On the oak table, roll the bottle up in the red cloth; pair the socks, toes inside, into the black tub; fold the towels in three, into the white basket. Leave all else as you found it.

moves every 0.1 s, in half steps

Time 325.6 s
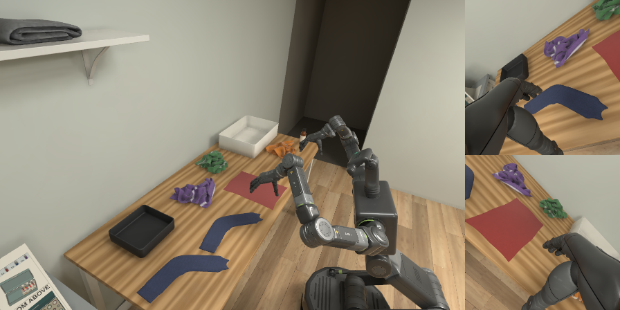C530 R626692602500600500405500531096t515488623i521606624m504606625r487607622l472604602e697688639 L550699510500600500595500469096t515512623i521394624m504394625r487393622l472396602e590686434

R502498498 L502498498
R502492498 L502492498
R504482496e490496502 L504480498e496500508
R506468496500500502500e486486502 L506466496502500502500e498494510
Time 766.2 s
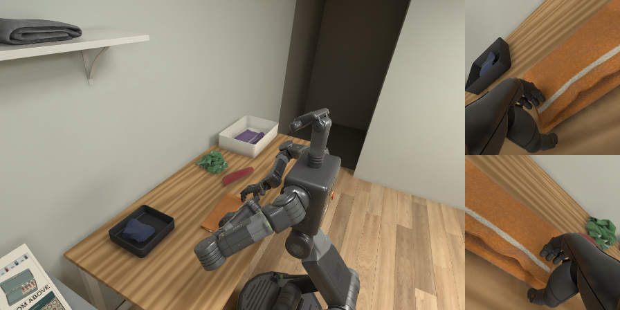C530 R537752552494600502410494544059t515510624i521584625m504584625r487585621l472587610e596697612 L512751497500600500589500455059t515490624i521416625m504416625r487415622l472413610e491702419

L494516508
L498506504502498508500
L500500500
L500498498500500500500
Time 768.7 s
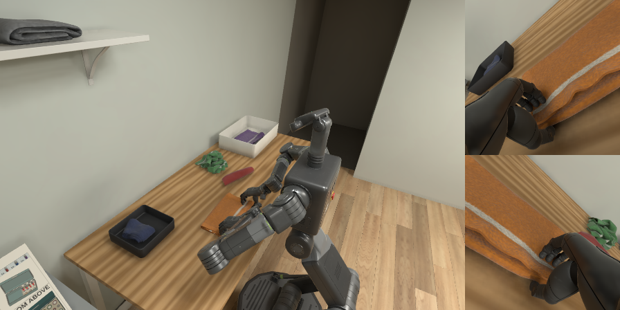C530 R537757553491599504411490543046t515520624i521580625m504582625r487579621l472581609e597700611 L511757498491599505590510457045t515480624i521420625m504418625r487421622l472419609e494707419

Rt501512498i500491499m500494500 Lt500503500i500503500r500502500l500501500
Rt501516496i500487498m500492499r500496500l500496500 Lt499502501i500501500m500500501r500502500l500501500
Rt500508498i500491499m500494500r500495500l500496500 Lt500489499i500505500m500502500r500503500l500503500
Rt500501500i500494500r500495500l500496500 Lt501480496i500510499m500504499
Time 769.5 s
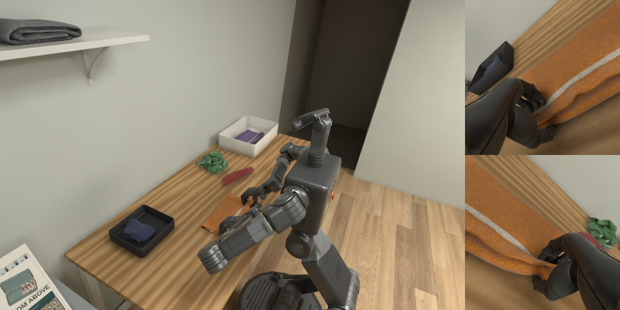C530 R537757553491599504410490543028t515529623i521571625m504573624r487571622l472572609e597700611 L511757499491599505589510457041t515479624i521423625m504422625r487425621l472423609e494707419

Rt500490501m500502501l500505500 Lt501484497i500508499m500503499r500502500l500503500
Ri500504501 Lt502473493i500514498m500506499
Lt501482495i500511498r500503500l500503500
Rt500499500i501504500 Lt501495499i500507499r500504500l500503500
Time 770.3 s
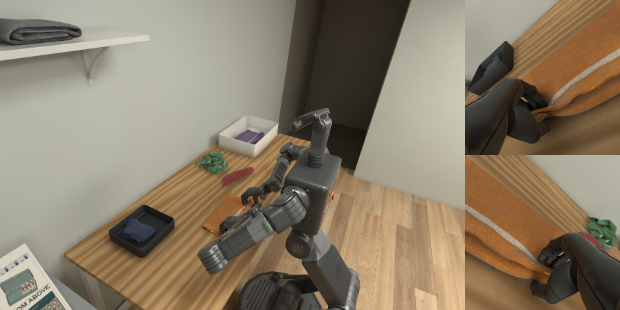C530 R537757553491599504410490543034t515525624i521572625m504574625r487571622l473572609e597700611 L511757499491600505589510456022t516466623i521432624m504426624r487430621l472428609e494707419

Rt501515496i500491498m500496499r500497500l500498500 Lt499513502i500495501r500497500
Rt500506499i500493499m500496500r500497500l500497500 Lt500508501i500494501m500502501
Rt500499500r500496500l500496500 Lt500501500i500496501m500505501r500501500l500501500
Rt500496502i500498500r500499500l500498500
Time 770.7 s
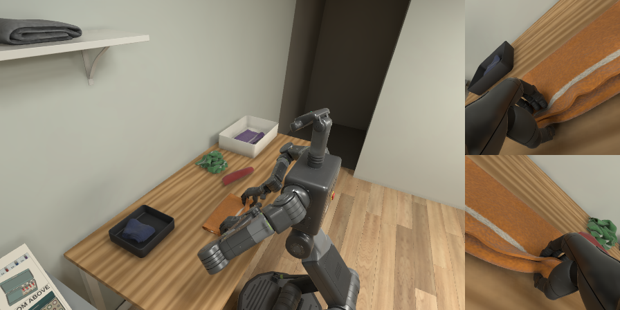C530 R537757553491599504410490543019t516535622i521567625m504570624r487567622l473569609e597700611 L512757498491600505589510456035t515478625i521430625m504426625r487427621l473425609e494707419

Rt499489503i500502501m500499501r500502500l500503500 Lt500497500i500500501m500502500r500503500l500502500
Rr500503500 Lt501491499i500503500m500503499r500505500l500505500
Rt499491502m500499501l500503500 Lt502478494i500510498m500507498l500505500
Rt500497500 Lt503468488i500517495m500511497r500504500l500505500
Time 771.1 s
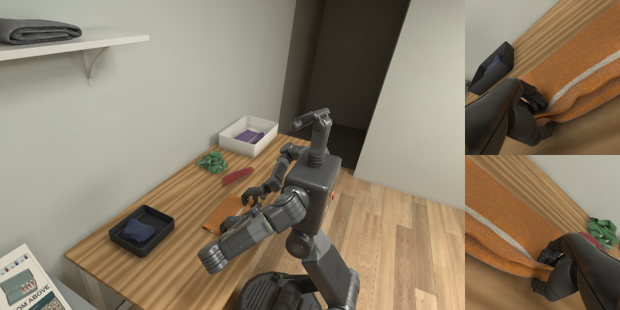C530 R537757553491599504410490543029t515525625i521568625m504570625r487569622l473571609e597700611 L511757499491599505589510456024t516469623i521432625m504428625r487432621l473430609e494707419

Rt500501500i500499500m500498501r500498500l500498500 Lt503473489i499516495r500503500l500503500
Rt501507499i500498500m500499500r500494500l500494500 Lt501485494m500508498r500503500l500504500
Rt501513497i500494498m500498499 Lt500492497i499509498m501505499r500503500
Rt502520495i500491498m500496499 Lt500497499i500507499m501504500r500503500l500503500
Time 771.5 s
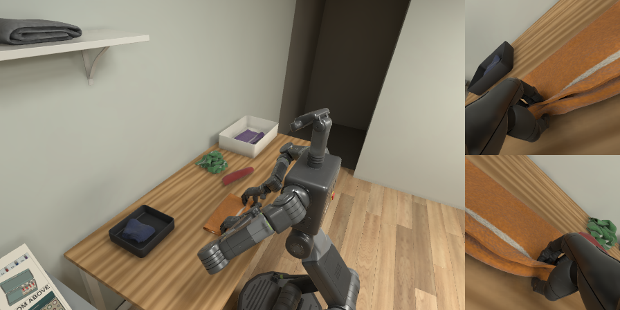C530 R537757553491599504410490543024t515530624i521567625m504569625r487565622l472567609e597699611 L512757499491600505589510456007t517457620i520436624m504433624r487435622l472434609e494707419

Rt502521493i500488497m500495499 Lt500499500i500506499r500503500l500502500
Rt503525489i499484495m500493498l500499500 Ll500502500
Rt503528486i499481493m501491497r500498500l500498500 Lt500496499i500507498m500503500r500503500
Rt504528486i499479493m501490497r500497500 Lt501487495i500511497m500506499l500501500
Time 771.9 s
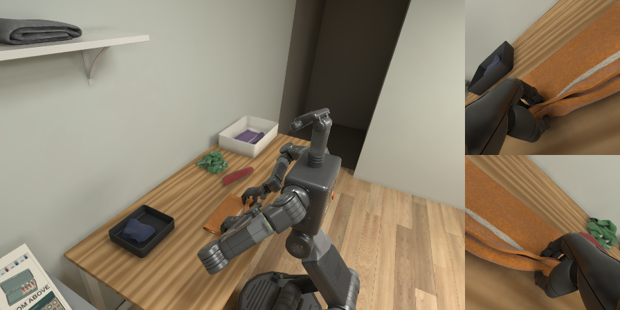C530 R537757553491599504410490543011t515540621i520565625m504567624r487564622l472565609e597699611 L511757499491600505589510456008t517459621i521437624m504434624r487437622l472437609e494707419

Rt504528485i500478492m501490497 Lt502480491i500515495m500508498
Rt505530484i500477492m500489497r500497499l500499500 Lt503472485i499520493m500510497l500501500
Rt505531483i499476491r500497499l500498500 Lt503471483i499521491m500511496r501502500
Rm500489496r500496499 Lt503471483i499522491l500502500
Rt505531482i498476490m500488496r500495499l500497500 Lt504471483i500523491m501510497r500503500l500502500
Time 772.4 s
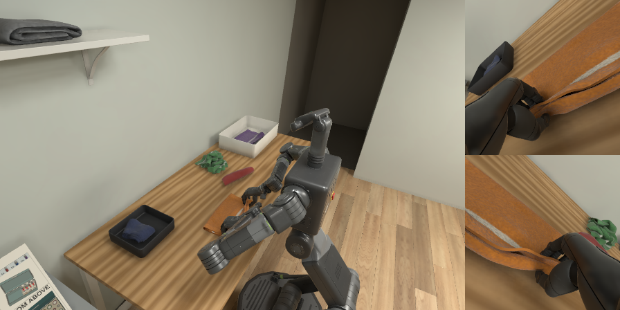C530 R537757553491599504410490543009t515541621i521564625m504565624r487563622l472562609e597699611 L512757499491600505589510456004t517456621i520437625m504437624r488439622l472438609e494707419

Ri499475490 Lm501510497l500502500
Lt504470482i499524491m501511496r500503499l500502500
Lm500511496r500503499
Rt505532482m501488496r501493497 Lr500503499l500502500
Lt502468481i494523490m500511496r500503500
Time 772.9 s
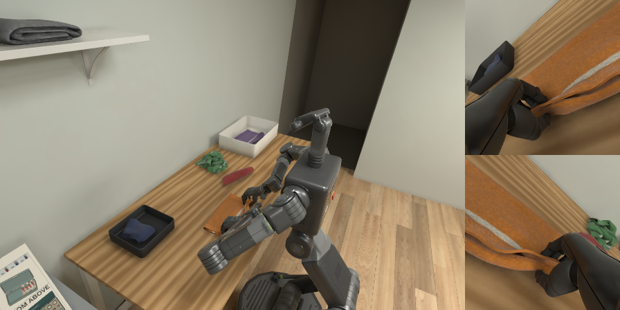C530 R537757553491599504410490543008t515541621i521564625m504565625r487561622l472560609e597699611 L511757498491600505590510457003t520457621i526439625m505439624r487441622l472441609e494707419

hold
Ri499474490m500488495l500499500 Lt502468481
Li500525490r500502499l500501500
Rt505533481m500487495
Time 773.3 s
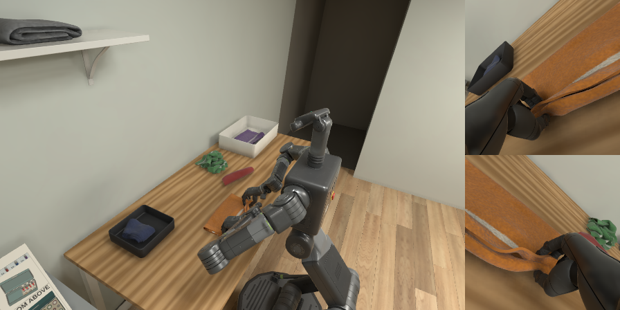C530 R537757553491599504410490543007t519540622i531560625m504564625r487560621l472559609e597699611 L512757499491600505589510456002t516456621i518438625m504439624r487442622l472442609e494707419

Rt502535480i489480492l500499500
Lm501511496r501502500
Ri490479491
Ri493476490m501487496l500499500
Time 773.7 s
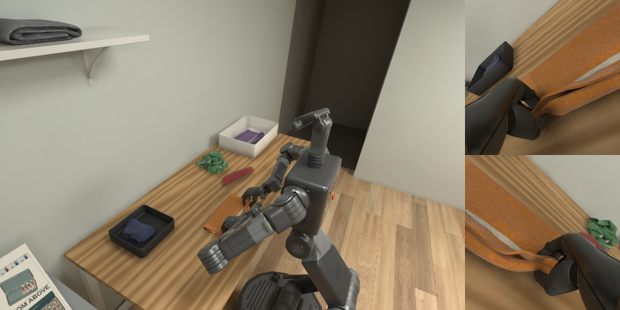C530 R537757552491599504410490543007t517541622i526562625m503563624r487559621l472559609e597699611 L512757499491600505589510456002t516456621i517438625m504440624r487443622l472443609e494707419

Lt504468481
Rt503535479 Lr500502499
Rt502536479m501487495l500499500
R502506500t502537479 L500504498i503526489l500501500
R500492502 L496492498
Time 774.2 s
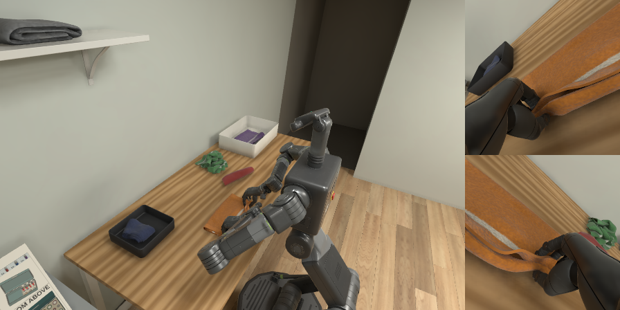C530 R537757553491599504411490544007t519540623i530560625m503563625r487559621l472557609e597699611 L512757499491600505589510456002t517456621i517438625m504440624r487443622l472443609e494707419

R496476504498500496500e492482506 L492476500
R492458506t502537478m502486494l500499500e490472510 L486458504498500496500t503467480
R488446508i489477490e488466510 L484444508m500511495r500503500
R486438510500500498500 L480438508
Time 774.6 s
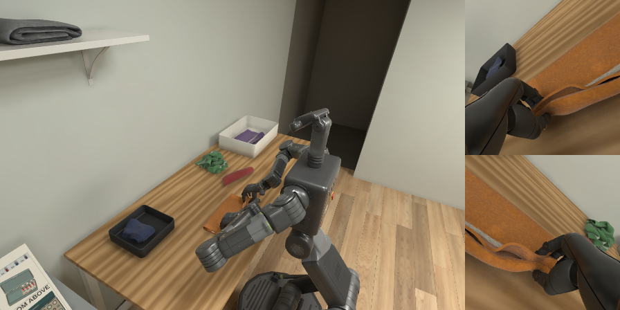C530 R536750554492600503410492544007t519540623i530560626m504562625r487559621l472556609e596695613 L510750499493600504590508456002t519456621i521438626m505440625r487443622l472444609e492703420

R484438510 L480438508e480466512
R480436512t503537478i492475489 L476438511e478462512
R476438515 L472438515
R470436519500502500500 L464436521500502500500
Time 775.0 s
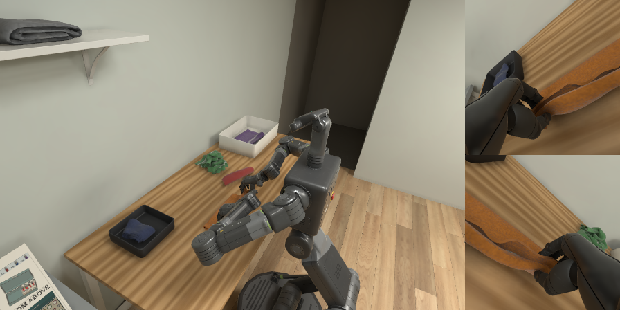C530 R532739556493600503410492544006t517540623i524562626m504562625r487558620l472556609e594688614 L505739501493600503590507456002t519456622i521438626m505440625r487444623l472444609e488697422

R464434521i496473488 L459434523500502502500
R461432523502504502500 L453432525500504502500
R457432523e484456504 L451432525502504504500
R455432525502502504500e486454504 L447432527
